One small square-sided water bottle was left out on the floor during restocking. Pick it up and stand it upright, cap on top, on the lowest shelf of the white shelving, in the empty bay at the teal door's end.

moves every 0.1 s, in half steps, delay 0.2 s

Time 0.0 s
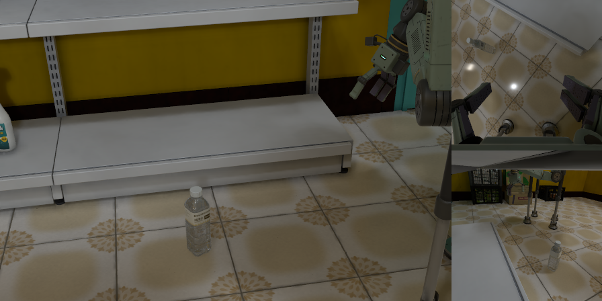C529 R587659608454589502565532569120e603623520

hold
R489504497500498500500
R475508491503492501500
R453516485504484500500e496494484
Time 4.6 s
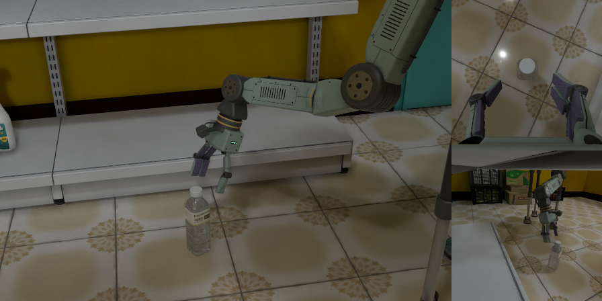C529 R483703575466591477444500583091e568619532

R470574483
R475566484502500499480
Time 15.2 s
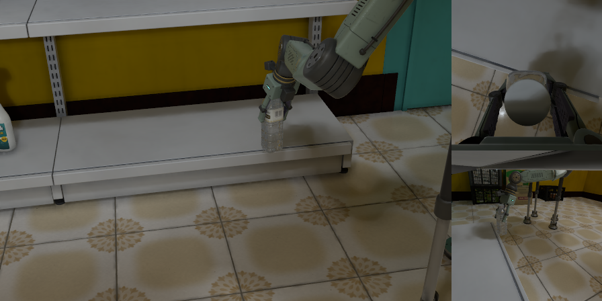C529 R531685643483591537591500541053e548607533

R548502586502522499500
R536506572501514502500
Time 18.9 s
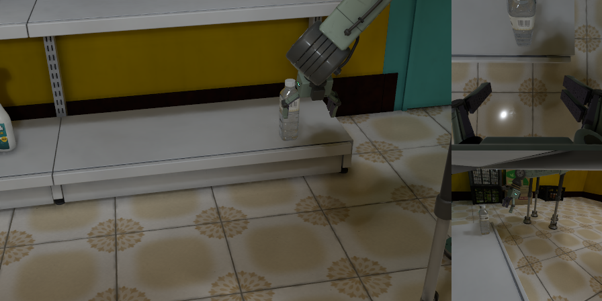C529 R554680629495593536599499516120e541597522

hold
hold
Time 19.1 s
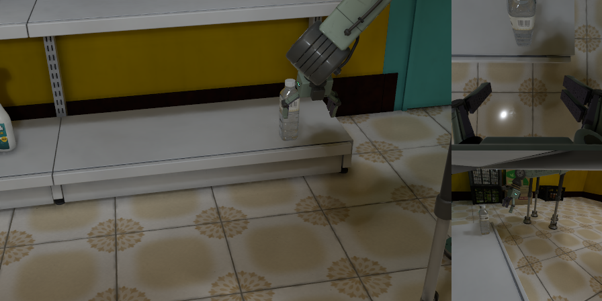C529 R554680629495593536599499516120e541597522

hold
hold
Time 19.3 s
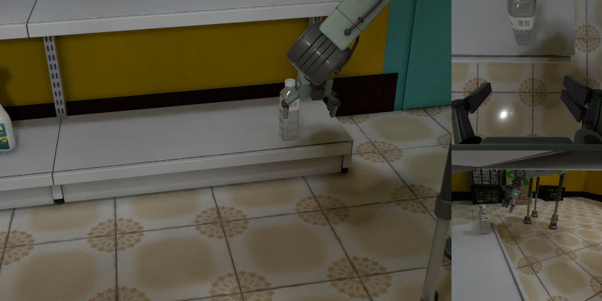C529 R554680629495593536599499516120e541597522

done
